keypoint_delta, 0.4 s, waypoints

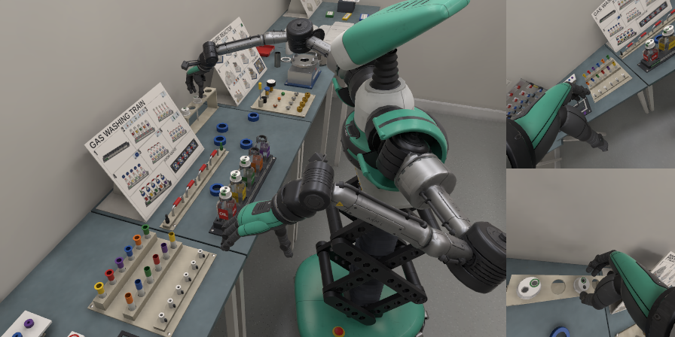R -243 763 1486, 0 100 0, -64 0 77, 41, tips 15 19 124, 24 75 125, 7 75 125, -10 40 66, -21 39 59. L 3 610 535, 1 100 0, 94 -1 -35, 96, tips 15 12 123, 21 -106 124, 4 -106 125, -13 -107 122, -28 -104 102. Base. Camera 908, -1 62 79, 100 2 0

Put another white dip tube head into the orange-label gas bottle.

R498520498495500506505500494t500506500i499497500m500497500r500500500l500500500 L500500500500500500500500500 B500500500
